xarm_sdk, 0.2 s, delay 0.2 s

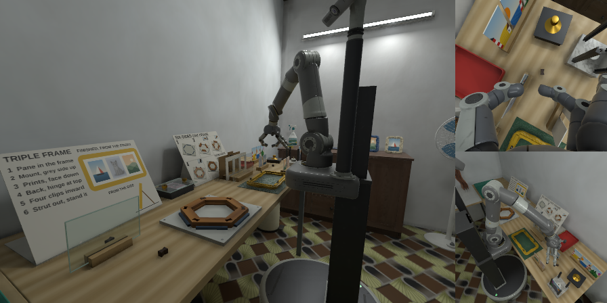R 414 -395 157, 22 -35 -91, -91 -40 -7, 25, tips 0 -25 158, 30 125 157, 0 23 160, -30 125 157. Base. Camera -61 1073 361, 48 -86 -16, -87 -49 0
arm.set_servo_cartesian([414.4, -394.6, 157.0, -175.8, -24.2, -67.9])
arm.set_gripper_position(140)
arm.move_thumb(0.0, -25.2, 157.7)
arm.move_index(30.3, 124.9, 156.6)
arm.move_middle(0.0, 23.2, 160.1)
arm.move_ring(-30.3, 125.0, 156.7)
base.move(0.0, 0.0, 0.0)

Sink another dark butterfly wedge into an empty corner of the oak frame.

arm.set_servo_cartesian([397.4, -449.2, 86.3, -176.3, -9.5, -79.7])
arm.set_gripper_position(142)
arm.move_thumb(0.0, -25.2, 157.8)
arm.move_index(30.3, 125.1, 156.8)
arm.move_middle(0.0, 23.5, 160.1)
arm.move_ring(-30.3, 124.5, 157.0)
